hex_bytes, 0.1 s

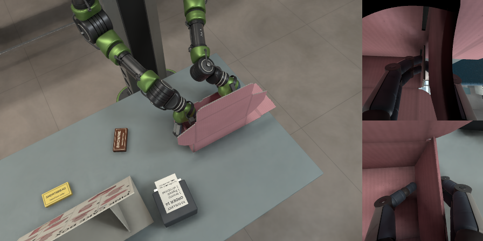R -10 982 462, 16 84 -52, -87 -12 -47, 25, tips 0 -20 143, 12 23 146, -12 21 146. L 190 968 564, 38 69 -61, 87 -5 49, 0, tips 0 7 144, 12 -7 146, -12 -7 146. Base. Camera 1004, -4 87 48, 100 4 0

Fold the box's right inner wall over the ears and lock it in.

800800800800800800F3C8008227E38007E17F48007E17F3800802806800800800FFF800800800800800800800800800800800800
